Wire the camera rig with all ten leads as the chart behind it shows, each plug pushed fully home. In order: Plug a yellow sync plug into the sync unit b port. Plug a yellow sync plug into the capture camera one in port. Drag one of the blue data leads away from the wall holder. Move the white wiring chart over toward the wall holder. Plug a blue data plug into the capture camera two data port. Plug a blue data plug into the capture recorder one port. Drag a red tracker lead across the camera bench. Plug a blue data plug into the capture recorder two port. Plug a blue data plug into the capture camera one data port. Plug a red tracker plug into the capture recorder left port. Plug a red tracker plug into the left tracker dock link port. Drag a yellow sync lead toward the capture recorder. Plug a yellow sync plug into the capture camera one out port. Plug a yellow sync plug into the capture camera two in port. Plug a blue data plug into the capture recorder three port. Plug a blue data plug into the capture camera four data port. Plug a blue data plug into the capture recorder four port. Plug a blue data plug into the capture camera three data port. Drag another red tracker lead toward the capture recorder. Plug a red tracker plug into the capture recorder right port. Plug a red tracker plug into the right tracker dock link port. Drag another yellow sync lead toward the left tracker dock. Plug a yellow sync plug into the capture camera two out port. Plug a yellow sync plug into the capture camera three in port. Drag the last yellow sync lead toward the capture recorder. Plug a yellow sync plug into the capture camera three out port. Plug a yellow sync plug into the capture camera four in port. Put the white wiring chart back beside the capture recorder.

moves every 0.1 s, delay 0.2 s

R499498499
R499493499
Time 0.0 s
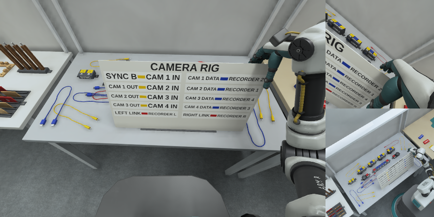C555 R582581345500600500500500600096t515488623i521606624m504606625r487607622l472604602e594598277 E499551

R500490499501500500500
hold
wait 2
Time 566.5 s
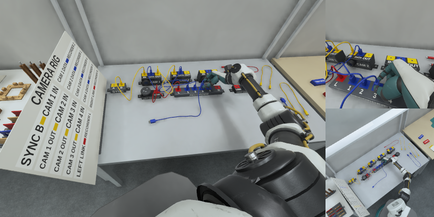C553 R564642403436577497494499600004t516534624i516559626m507545563r490543556l478542551e592591301 E471550

hold
R499505498
hold
hold
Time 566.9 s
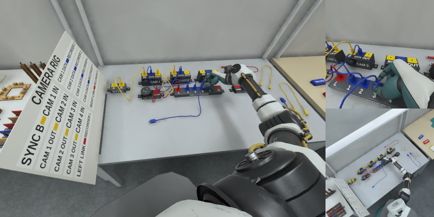C553 R564642403436577497494499600004t516533624i516559626m507545563r490543556l478542551e592592301 E471550

R499507498t502530486i506469485
R499509498t502532485i507468483
R498510497
R498509497
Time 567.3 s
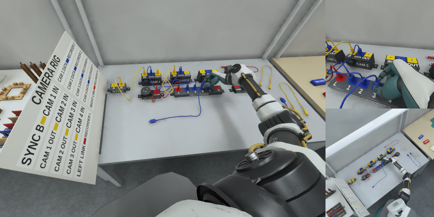C553 R565643403436577497494498600003t517534624i516559626m507545563r490543556l478542551e591592302 E471550

hold
hold
R500502498t501524490i505475489
R500498498t500508497i501491497
R500498498t500499500i500501500
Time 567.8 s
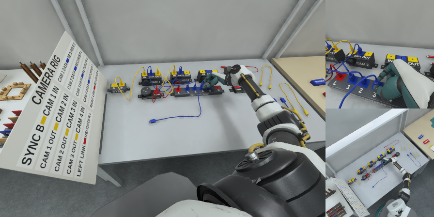C553 R564644403436577497494498600004t517534624i516559626m507545563r490543556l478542551e591592301 E471550

R500498499t501497500i500503500
Rt500496500i499504500
Rt499492500i499509499m500499505r500498504l500498504
R499497498i499507499m500500505r500499503l500499503
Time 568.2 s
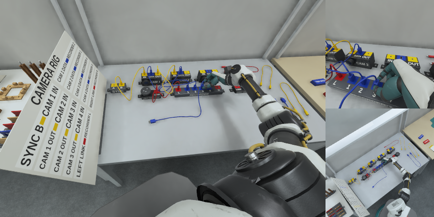C553 R564644402437577497494499600008t517531624i516562626m507546563r490543556l478542551e591592300 E471550

Rt499497501i500504500m500500505r500498506l501498506
Rr500499504
R499491499m499498505r500500504l501499504
R499480499t499500500r500500502
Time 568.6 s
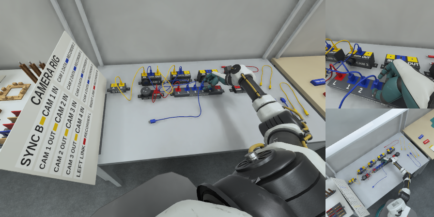C553 R564643402437577497494499600018t516524624i515569625m507545569r490541561l479539556e592592300 E471550

R498465496501497499500m500499504r500500502
R494454491503492497500l500500501
R489457484505484494500r500500502
R482470477508477491500r500499501
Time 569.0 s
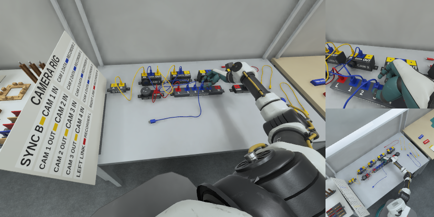C553 R564635402437578496491499600017t515524625i515569626m506543573r490541564l479539559e597585299 E471550

R479483473510471490500r500499501
R477489471512469490500
R477491471513468491500
R477493470513469492500
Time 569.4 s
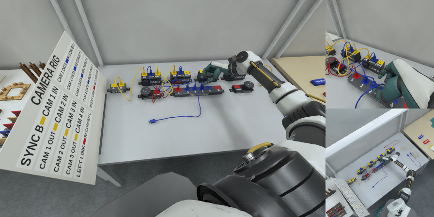C553 R558625394450586487461491592017t515524625i515569626m507543574r490540566l479539560e602577299 E471550

R477493469513468493500
R478494469514468494500
R478496469515468495500
R478497469515468496500
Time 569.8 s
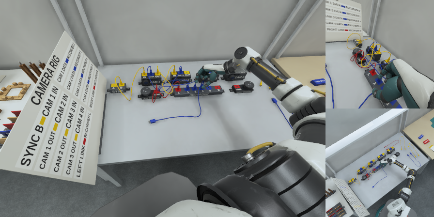C553 R550623383466593485426483565017t515524625i515569626m507543574r490540566l479539560e603573298 E471550

R478497469516468497500
R479498469516468498500
R479499468516468499500
R479499468516468500500
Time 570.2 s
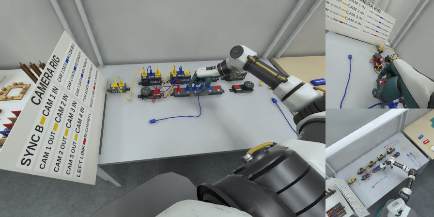C553 R542623372476597493405478524017t515524625i515569626m507543574r490540566l479539560e604571298 E471550

R479499469516468502500
R480500469516468503500
R481503470516467504500
R482508470517467504500
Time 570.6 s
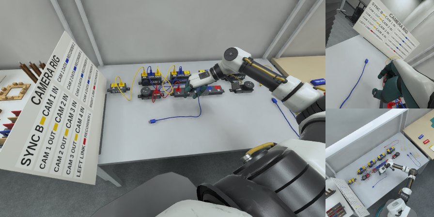C553 R534623361477597504405478478017t515524625i515569626m507543574r490540566l479539560e604571297 E471550

R482512472516467505500
R483515472516467506500
R483516474515467508500
R484517474515468508500
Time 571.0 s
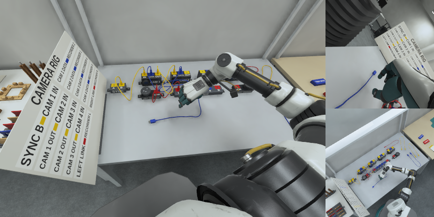C553 R527627350467594513425483436017t515524625i515569626m507543574r490540566l479539560e602580296 E471550

R484516475514469509500
R485515476513471509500
R488512481511475508500
R491509485508481506500
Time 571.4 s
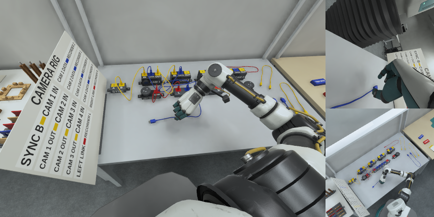C553 R520633341451586514460492409017t515524625i515569626m507543574r490540566l479539560e596593294 E471550

R494506490505487504500
hold
R498500499501498500500
R499498500
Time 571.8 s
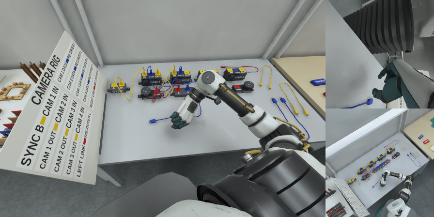C553 R517637335442581510483499401017t515524625i515569626m507543574r490540566l479539560e592599292 E471550

hold
hold
hold
hold
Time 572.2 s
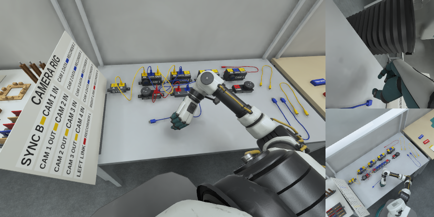C553 R517637336442581510484500401017t515524625i515569626m507543574r490540566l479539560e591600293 E471550

R500499500
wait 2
R499499499
hold
B500500501
B500496509
B499488523
B498480541
B498473555
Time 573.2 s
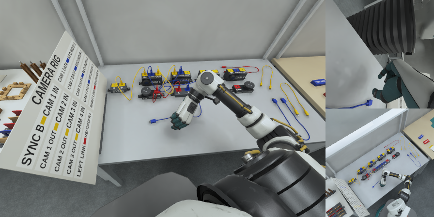C553 R517637336442581510483500401017t515524625i515569626m507543574r490540566l479539560e592600294 E471550

B498468566
B498465570
B499464572
B499467567
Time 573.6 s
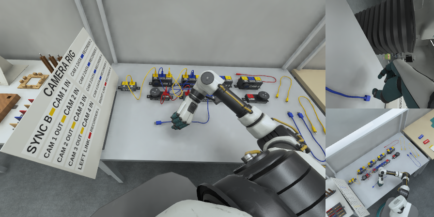C553 R517637336442581510483500401017t515524625i515569626m507543574r490540566l479539560e592600296 E471550

B499471559
B498479545
B499486529
hold
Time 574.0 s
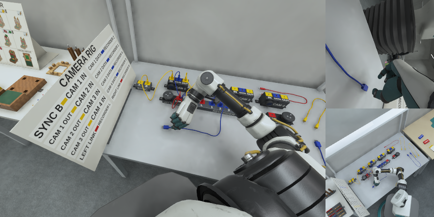C553 R516637335442581510484500401017t515524625i515569626m507543574r490540566l479539560e590600293 E471550

hold
hold
hold
hold
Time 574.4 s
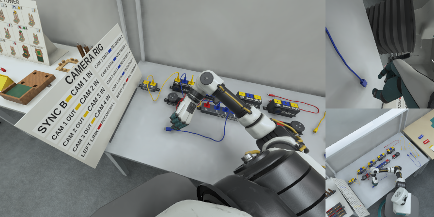C553 R516637335442581510484500401017t515524625i515569626m507543574r490540566l479539560e591600292 E471550

hold
hold
hold
R498499499
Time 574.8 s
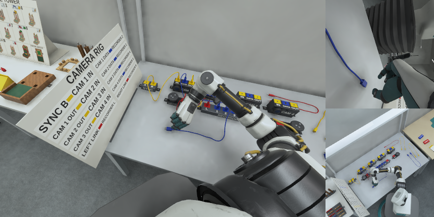C553 R517637336442581510483500401017t515524625i515569626m507543574r490540566l479539560e591600292 E471550

R496502500
R494504500500499500500
R495504500
hold
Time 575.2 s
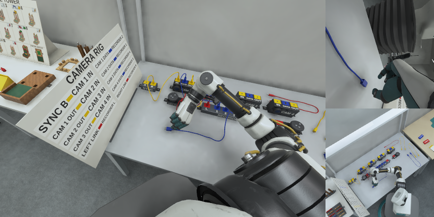C553 R516638336442581509484500401017t515524625i515569626m507543574r490540566l479539560e589602292 E471550

hold
hold
R500504500501500506500
R500510500502499511500
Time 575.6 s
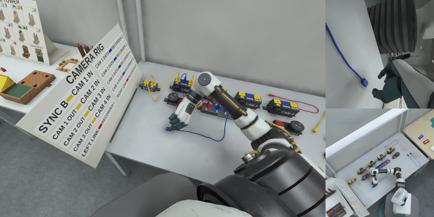C553 R515639336442581509484500401017t515524625i515569626m507543574r490540566l479539560e588603292 E471550

R500514500502499515500
R499514499502498516500
R499514499502498516500
R499514499502498514500
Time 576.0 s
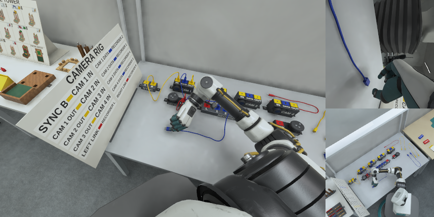C553 R515643336429570510486500401017t515524625i515569626m507543574r490540566l479539560e591602290 E471550

R499515499502499510500
R499515499
R499513499
R499510500
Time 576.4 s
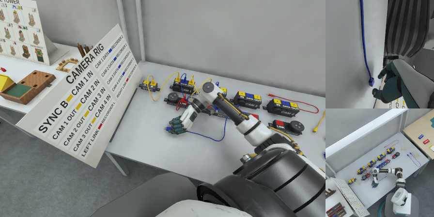C553 R514649336419558510488500401017t515524625i515569626m507543574r490540566l479539560e589605287 E471550

R499505500
hold
R500499499
hold
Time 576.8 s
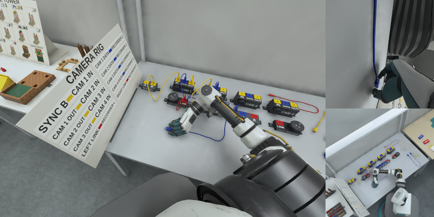C553 R514652336420559510488500401017t515524625i515569626m507543574r490540566l479539560e587607287 E471550

hold
Rt500506500i500494500
hold
Rt500506500i500494500
Rt500505500i500493500
Rt500505500i501494500
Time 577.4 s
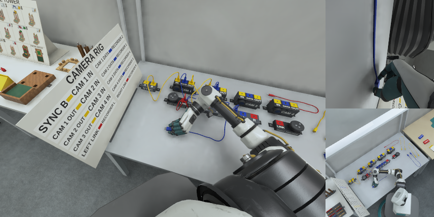C553 R514652336420559510488500401009t515530625i515564626m507543574r490540566l479539560e588607287 E471550

Rt500505500i501495500
Rt501506498i501492497
Rt501511496i502487495m500500497r500500497l501500498
Rt501508497i501491497
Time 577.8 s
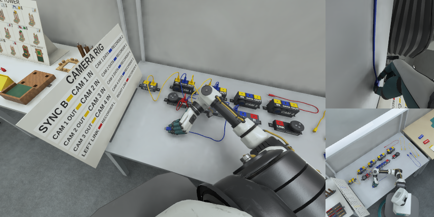C553 R514652336420559510488500401005t515532625i515561627m507543574r490540566l479539560e588607287 E471550

Rt501509497m500500497r500500497l501500497
Rm500500497r500500497l501500497
Rm500500497r500500497
Rm500500497r500500497l500500498
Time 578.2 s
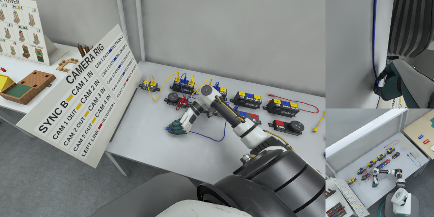C553 R514652336420559510488500401005t515532624i516560626m507543571r490540563l479539557e588607287 E471550

hold
R499498499t501508498m500500497r500501498l500501498
R499496499
R499492499
R499490499m500501498r499501498l500501499
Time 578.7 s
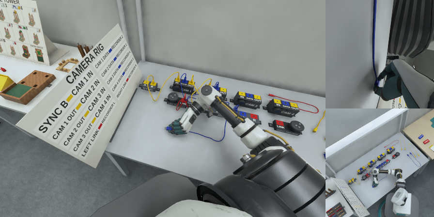C553 R514652336420559510488500401005t515532624i516560626m507544566r491541559l479540553e588607287 E471550

R499487500
R499484500
R500485500
R500491499r500502499l500501499
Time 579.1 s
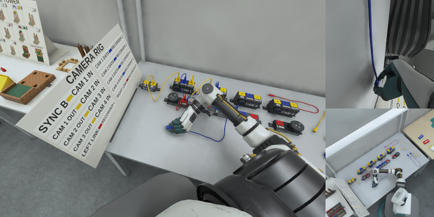C553 R514648336420559510488500401005t515532624i516560626m507545564r490541557l479541552e590605288 E471550

hold
hold
hold
R501491500497505497500t501512497i502488496
R502484500494510494500t501513496i502487495m500500499
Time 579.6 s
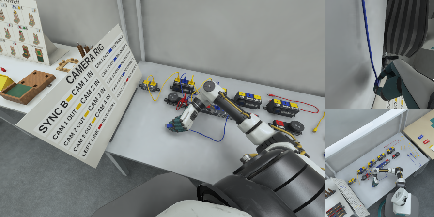C553 R514646336420559510488500401005t515532624i516560626m507545564r490543556l478542551e591603288 E471550

R504481501490516491500t502514496i503486495
R505486501488520488500i502487496
R507488503485525486500
R507488503484527485500
